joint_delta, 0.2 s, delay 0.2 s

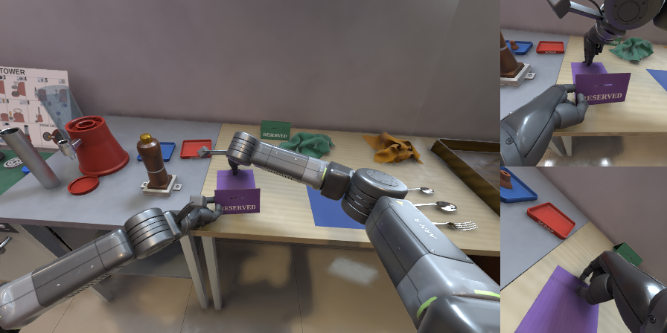R joints 81 30 -76 79 34 -71 66, 684 -179 798, 12 -3 -99, 97 -22 13, 4, tips 15 34 124, 16 62 126, 7 44 74, -10 40 66, -21 39 60. L joints 66 26 -75 106 37 -52 91, 494 -86 784, -11 -64 -76, -99 11 6, 0, tips 33 -78 94, 29 -110 121, 5 -40 64, -10 -37 58, -22 -38 54. Torso joints 188. Base. Camera 156 -29 1280, 71 -28 -65, -32 -94 5

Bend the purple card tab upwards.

R529468515409642459406501t500498500i500499500m499500500l500500500 L501496496490515495497500t499500500i495503502m500500500r500500500l500500501 B500500500
